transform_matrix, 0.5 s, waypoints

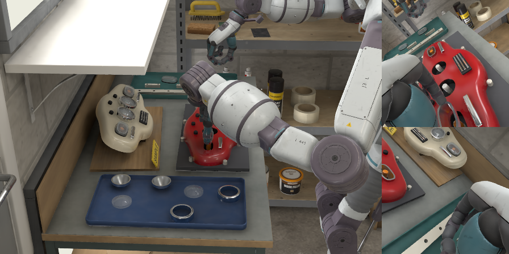R 464 -390 119, 0 0 -100, 91 42 0, 0, tips 24 48 133, 28 65 135, 9 54 86. L 498 99 96, 1 -1 -100, 0 100 -1, 32, tips 22 -21 153, 22 -93 154, 9 -55 78. Base. Camera 451 1592 925, 6 -88 -48, -100 -6 -1
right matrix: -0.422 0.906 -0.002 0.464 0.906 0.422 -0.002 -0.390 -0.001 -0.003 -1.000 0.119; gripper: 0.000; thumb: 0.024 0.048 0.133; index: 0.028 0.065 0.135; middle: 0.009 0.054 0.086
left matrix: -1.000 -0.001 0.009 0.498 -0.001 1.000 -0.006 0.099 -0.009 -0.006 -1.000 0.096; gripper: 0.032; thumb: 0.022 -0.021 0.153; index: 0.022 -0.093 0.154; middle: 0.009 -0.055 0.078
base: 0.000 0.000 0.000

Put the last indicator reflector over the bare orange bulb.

right matrix: -0.420 0.908 -0.002 0.464 0.908 0.420 -0.002 -0.390 -0.001 -0.002 -1.000 0.119; thumb: 0.025 0.050 0.132; index: 0.028 0.063 0.135; middle: 0.008 0.054 0.086
left matrix: -1.000 0.000 0.009 0.496 0.000 1.000 -0.007 0.101 -0.009 -0.007 -1.000 0.093; gripper: 0.017; thumb: 0.022 -0.029 0.152; index: 0.023 -0.087 0.154
